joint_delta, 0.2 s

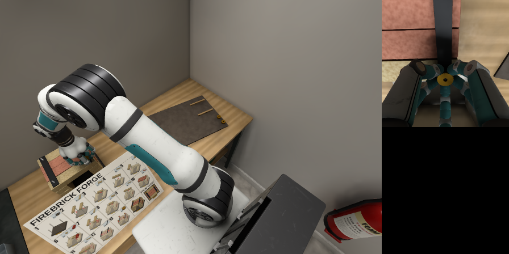R joints -22 40 93 0 48 168, 598 222 178, 0 -1 -100, -82 -57 1, 21, tips 0 -18 146, 18 -5 146, 11 15 146, -11 15 146, -17 -6 146. Torso joints 781. Base. Camera -4 136 899, 43 -43 -79, -70 -71 0

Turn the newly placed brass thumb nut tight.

R500498502502496493498t500499500i501500500m500501500r499500500l499500500 B500500500
